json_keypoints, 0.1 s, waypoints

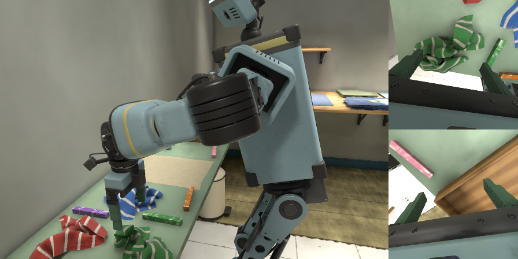R 313 -330 128, -7 5 -100, 90 -43 -9, 110. L 301 460 130, 0 0 -100, 0 -100 0, 110. Base. Camera -40 988 548, 28 -90 -32, -96 -28 -3
{"right": {"points": [322.2, -336.0, 247.2, 254.9, -302.1, 133.4, 371.8, -357.9, 121.9]}, "left": {"points": [301.1, 460.2, 250.4, 300.9, 395.4, 130.3, 301.0, 525.4, 130.4]}, "base": [0.0, 0.0, 0.000]}

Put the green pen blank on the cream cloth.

{"right": {"points": [323.6, -289.7, 255.4, 254.2, -273.3, 139.0, 382.2, -294.8, 132.3]}, "left": {"points": [300.9, 460.6, 250.1, 300.9, 395.6, 130.1, 301.0, 525.6, 130.1]}, "base": [0.2, 0.2, 0.000]}
